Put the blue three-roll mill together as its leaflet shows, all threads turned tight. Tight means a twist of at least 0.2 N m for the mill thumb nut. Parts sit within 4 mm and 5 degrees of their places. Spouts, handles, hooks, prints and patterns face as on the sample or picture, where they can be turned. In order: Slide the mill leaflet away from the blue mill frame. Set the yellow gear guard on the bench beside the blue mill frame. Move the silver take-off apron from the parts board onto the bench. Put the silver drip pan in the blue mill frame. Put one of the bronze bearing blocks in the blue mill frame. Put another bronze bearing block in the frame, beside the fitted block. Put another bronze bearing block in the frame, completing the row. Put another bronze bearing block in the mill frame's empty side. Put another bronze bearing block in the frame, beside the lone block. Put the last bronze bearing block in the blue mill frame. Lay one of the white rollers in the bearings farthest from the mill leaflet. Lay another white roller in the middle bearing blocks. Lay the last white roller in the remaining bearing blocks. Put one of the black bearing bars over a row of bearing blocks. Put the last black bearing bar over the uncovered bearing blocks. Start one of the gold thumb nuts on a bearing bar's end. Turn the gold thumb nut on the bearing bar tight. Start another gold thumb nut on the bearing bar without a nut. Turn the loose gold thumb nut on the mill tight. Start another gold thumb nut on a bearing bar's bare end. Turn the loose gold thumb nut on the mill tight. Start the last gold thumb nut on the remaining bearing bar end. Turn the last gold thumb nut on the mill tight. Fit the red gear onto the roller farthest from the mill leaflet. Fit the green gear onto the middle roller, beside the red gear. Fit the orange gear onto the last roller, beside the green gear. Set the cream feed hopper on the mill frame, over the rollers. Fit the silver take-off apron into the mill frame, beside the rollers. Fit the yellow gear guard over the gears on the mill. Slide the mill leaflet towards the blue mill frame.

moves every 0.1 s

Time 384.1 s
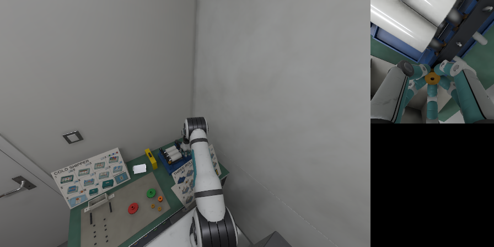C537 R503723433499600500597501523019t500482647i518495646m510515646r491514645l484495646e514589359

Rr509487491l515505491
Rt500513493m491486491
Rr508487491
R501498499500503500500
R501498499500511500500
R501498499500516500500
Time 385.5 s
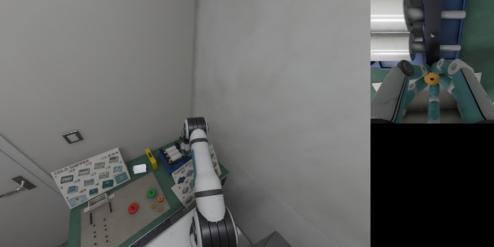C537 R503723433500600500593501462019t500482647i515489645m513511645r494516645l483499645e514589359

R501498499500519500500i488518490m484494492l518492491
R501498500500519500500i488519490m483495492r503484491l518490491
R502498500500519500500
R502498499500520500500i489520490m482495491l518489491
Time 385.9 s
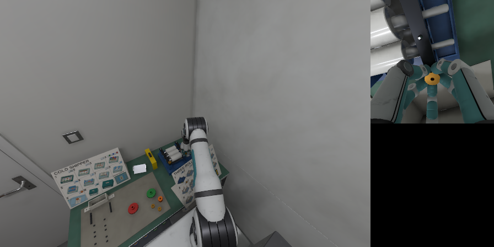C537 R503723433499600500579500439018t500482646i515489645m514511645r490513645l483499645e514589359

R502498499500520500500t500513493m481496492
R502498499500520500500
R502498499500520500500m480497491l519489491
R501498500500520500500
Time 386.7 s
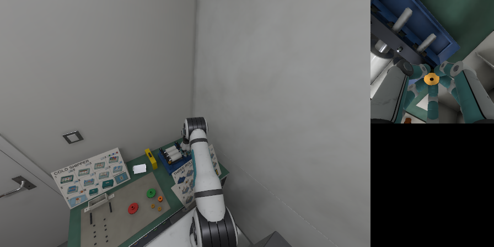C537 R503723433500600500541500409019t500481647i517496645m513510645r491515646l481500646e514589359

hold
hold
Rt500509496i492506495m491496496r503490495l513497494
R500498498500502500500t500501500i499501500m499499500r501497499l501507499
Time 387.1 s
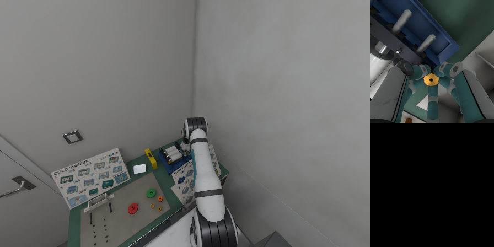C537 R503723433500600500541500409019t500482646i516496645m513511645r491516646l483491646e514589359

Rt500499501i501499501m501500500r500499500l498507500
Rt500498500i502500500r500499499
Ri502500499m500501499r499499499l499503499
Rt500498499m500502499r499500499l499503499
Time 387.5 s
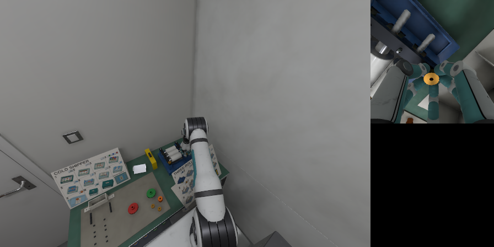C537 R503722433499600500539500408023t500480647i518495646m515511645r491517646l480496647e514589359

Rt500496500i504499500m502504500r497502500l496503499
Rt500493499i506498500m502509500r494505500l493499499
Rt500495500i506497501m501509501l495496500
R501499499r496503501l497495501
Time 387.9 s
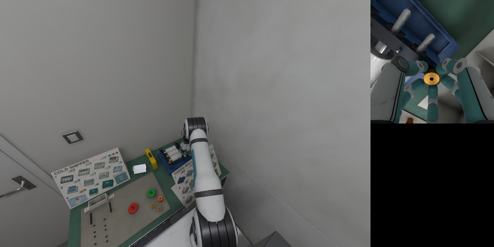C537 R503722433500600500539500408032t500475646i522494646m516516645r487520646l476497646e514589359

Rl500496501
Rm500501501
R500499499
hold
Rm499500500
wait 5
R500500499
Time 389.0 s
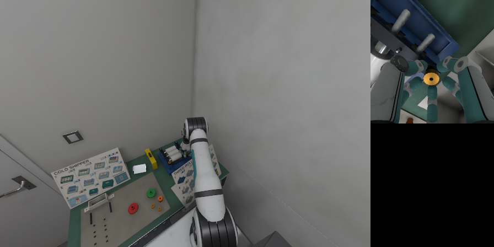C537 R503723433500600500539500408038t500473647i525492646m516521646r484522647l475492647e514589359

hold
hold
hold
R500497499
R501494499
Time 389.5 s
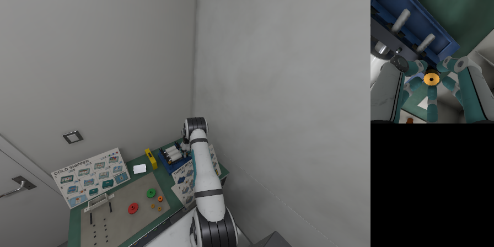C537 R503723433500600500539500408038t500473647i525492646m516521646r484522647l475492647e514589359

R501486499
R500477499
R500465499
R500456499
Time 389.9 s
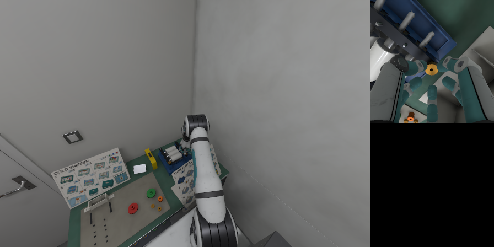C537 R503715433500600500539500408037t500473647i525492646m516521646r484522647l475492647e514583356

R501451498
R501450499
R500452499
R500458499
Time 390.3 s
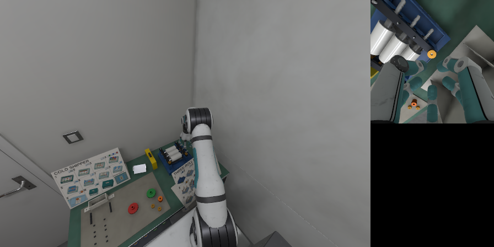C537 R503691433499600500539501408037t500473647i525492646m516521646r484522647l475492647e515571349

R500470499
R501482499
R501492499
hold
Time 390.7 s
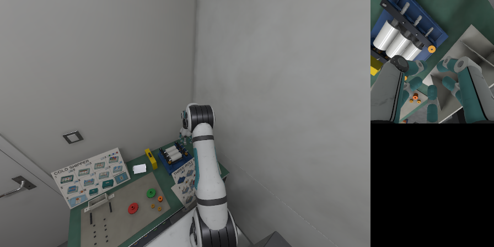C537 R503682433500600500539500408037t500473647i525492646m516521646r484522647l475492647e516567346

hold
R500499499
R500499499
R500503499e499505501
R500509499e500511501
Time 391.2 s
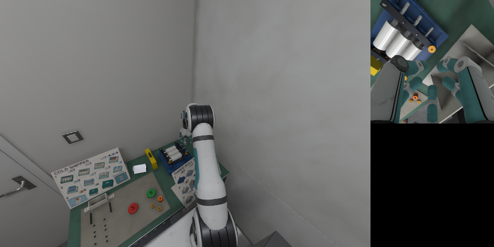C537 R503683433500600500539500408037t500473647i525492646m516521646r484522647l475492647e516567346

R500516499e500517501
R501521499e500521502
R501523499e500522502
R501520499e500521501
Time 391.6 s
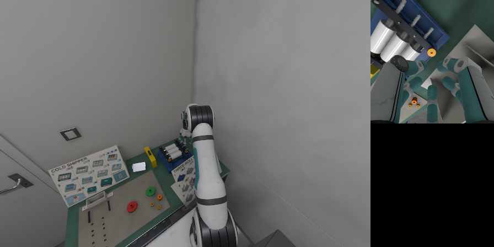C537 R503684433500600500539500408037t500473647i525492646m516521646r484522647l475492647e516568347

R500519499e499521500
R500519499e499521500
R500518499e500521500
R500519499e500521500
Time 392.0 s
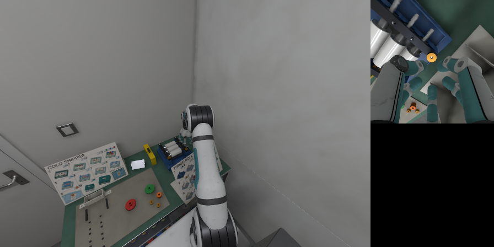C537 R503684433500600500539500408037t500473647i525492646m516521646r484522647l475492647e516568347

R501519499e500521501
R501519499e500520501
R500518499e500520500
R500517499e500520499
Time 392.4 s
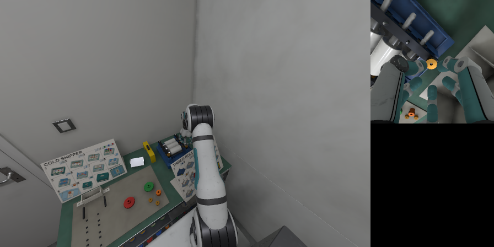C537 R503684433500600500539500408037t500473647i525492646m516521646r484522647l475492647e515568347

R500513499e500519498
R501506499e500511499
hold
hold
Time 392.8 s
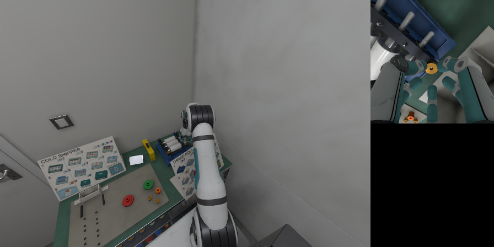C537 R503682433500600500539500408037t500473647i525492646m516521646r484522647l475492647e516567346

R500501499
hold
hold
R499499496500498500500i501500500m500501500
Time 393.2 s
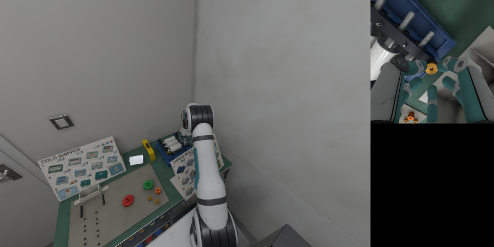C537 R503683433500600500539500408037t500473647i525492646m516521646r484522647l475492647e516567346

R497498493500495500500
R493497489500491500500
R490497484500487500500
R488496481500483499500
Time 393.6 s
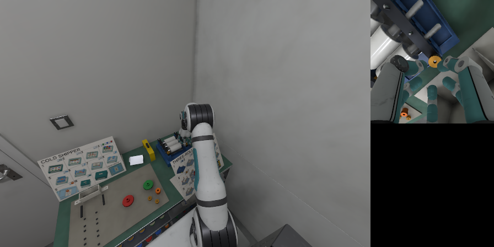C537 R501682428500600500551500414038t500473647i526492646m516522647r484522647l475492647e514564344

R487496479500482499500
R487496479500482500500
R487496478500482500500
R487496478500482500500
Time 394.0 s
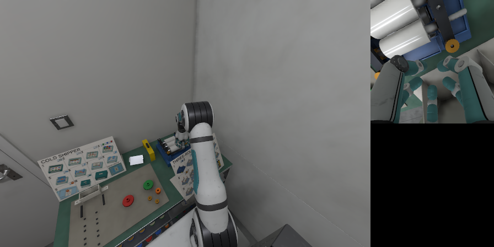C537 R495681419501600500573499432038t500473647i526492646m516522647r484522647l475492647e512559338

R487496479499481500500
R487497479499481500500
R487497479499482500500
R487497479500482500500
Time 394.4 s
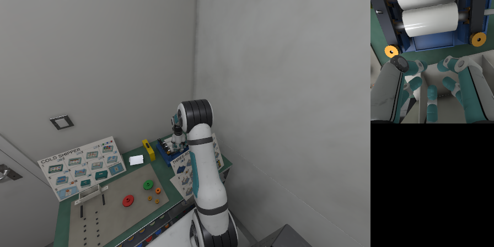C537 R489679410501600500590499456038t500473647i526492646m516522647r484522647l475492647e510554332

R488498479500482500500
R488499478499482499500
R487499478499482499500
R487499479499481500500
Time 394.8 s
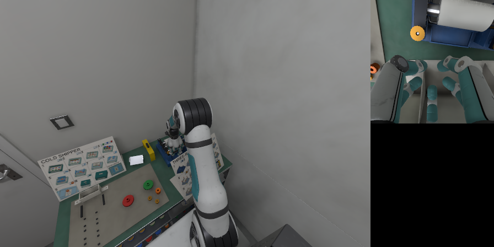C537 R483679401503600500598497483038t500473647i526492646m516522647r484522647l475492647e508551327

R487499479499481500500
R487500479499482500500
R488500479499482500500
R488499479500482500500
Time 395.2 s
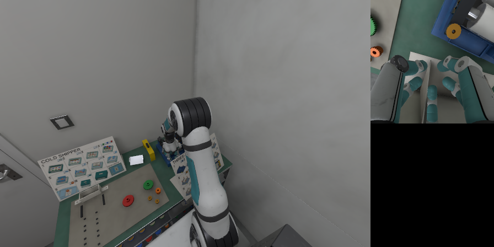C537 R477679391503600499599497512038t500473647i526492646m516522647r484522647l475492647e506548322

R487499479500482500500
R487499479499482500500
R488499479499482500500
R488500479499482500500
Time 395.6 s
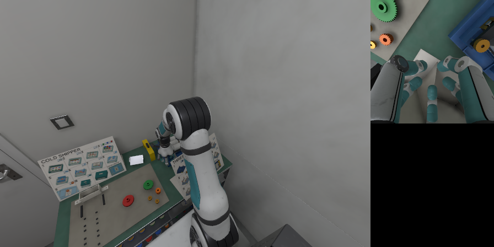C537 R471679382504600500592497539038t500473647i526492646m516522647r484522647l475492647e504546317

R488500479499482500500
R487499479499482500500
R487499479499481500500
R488499479499481500500
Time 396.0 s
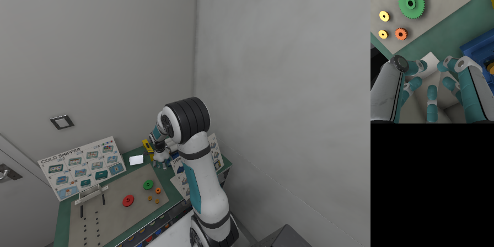C537 R465679373504600500577497564038t500473647i526492646m516522647r484522647l475492647e502545313

R488500479499482500500
R488501479499482500500
R489502480499482500500
R490506482499482500500
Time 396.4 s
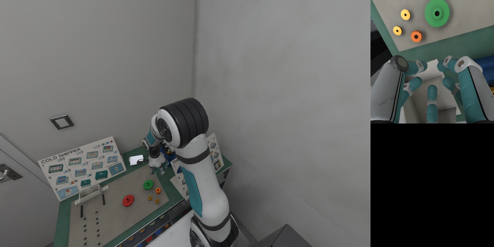C537 R459680364505600500556497583038t500473647i526492646m516522647r484522647l475492647e501543309

R490510484498482500500
R491515485498482500500
R493517486499482500500
R493518486499482500500
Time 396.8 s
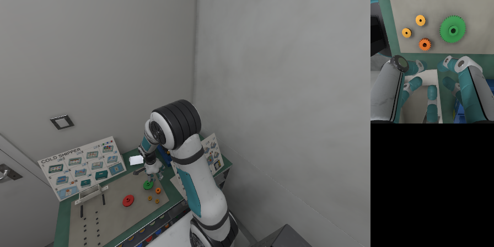C537 R455686357506600499530499595038t500473647i526492646m516522647r484522647l475492647e496545310

R493518486499482500500
R493518487499481500500
R493518487499481500500
R493518487499482500500
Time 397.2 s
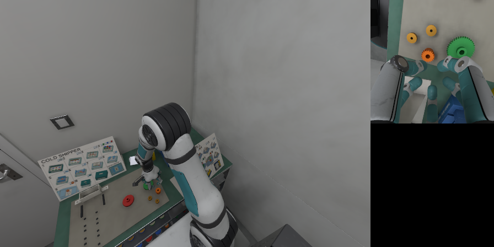C537 R451695351507600500502500600038t500473647i526492646m516522647r484522647l475492647e490549312

R493518486499482500500
R492518486499482500500
R493518486498482500500
R493518487498482501500
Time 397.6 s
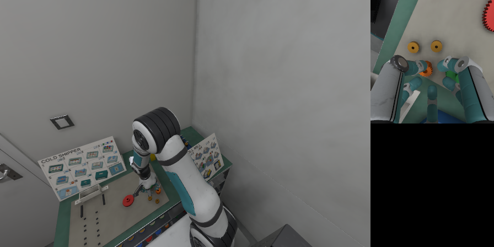C537 R448703345507600500473502596038t500473647i526492646m516522647r484522647l475492647e483553313

R493517487499482501500
R493516488499483500500
R494514489499485500500
R496510492499490500500
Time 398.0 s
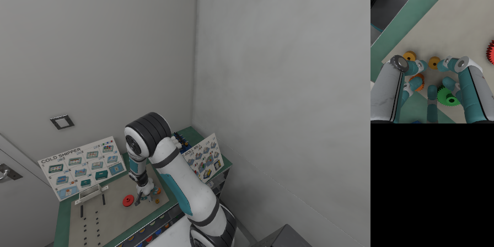C537 R444711340507600500449504586038t500473647i526492646m516522647r484522647l475492647e477557313

R499505495500494500500
R500502498
hold
hold
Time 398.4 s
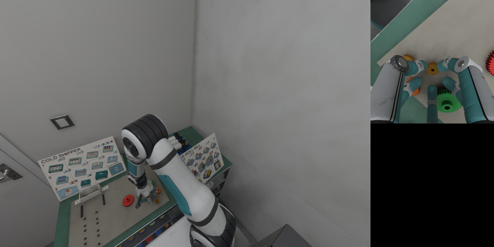C537 R443713338508600500445504583038t500473647i526492646m516522647r484522647l475492647e475558313

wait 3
R502499500
R502499501
hold
R501499500
hold
hold
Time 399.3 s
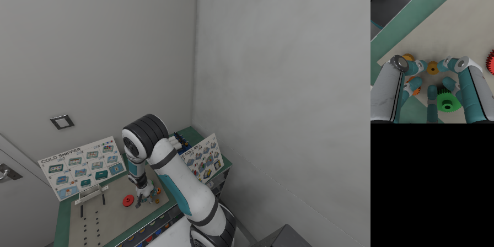C537 R444713339508600500445504583038t500473647i526492646m516522647r484522647l475492647e476558313

R501502499
R501505499
R502508500499499501500
R502511500
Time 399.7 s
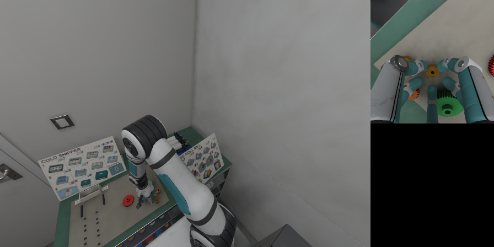C537 R444716339507600499444504583038t500473647i526492646m516522647r484522647l475492647e474560315

R501512499
R501510499
R501506500
R502503500
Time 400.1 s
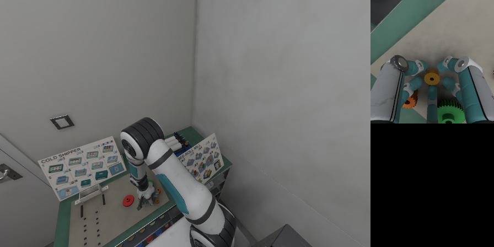C537 R444720338507600499444504583038t500473647i526492646m516522647r484522647l475492647e472563316

hold
R501499500
Rt500502500i499500500m499499500r501498500l502500500
Rt500505500i496501500m497496500r503495500l505501500
Rt500509500i492502500m495493500r505493500l508502500
